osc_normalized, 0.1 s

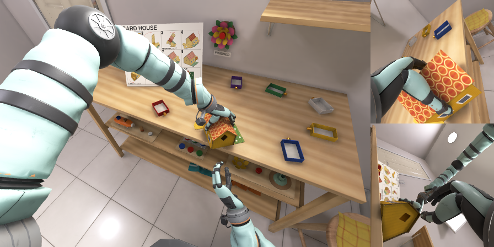R 410 11 61, 99 16 3, -13 66 74, 25, tips 13 20 104, 18 58 105, 4 58 105. L 571 49 65, 0 0 -100, -50 87 0, 81, tips 12 12 102, 18 -88 104, 3 -87 105. Base. Camera 160 28 548, 61 24 -75, 31 -95 -5

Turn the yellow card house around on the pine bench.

[-0.014, 0.007, -0.030, 0.092, 0.012, 0.005, 0.36, 0.000, 0.000, 0.000, 0.000, 0.000, 0.000, 0.000, 0.000, 0.000, -0.004, -0.001, -0.003, -0.001, 0.001, 0.308, -0.80, 0.003, 0.025, -0.006, 0.001, -0.019, -0.005, 0.001, -0.016, -0.005, 0.000, 0.000, 0.000]
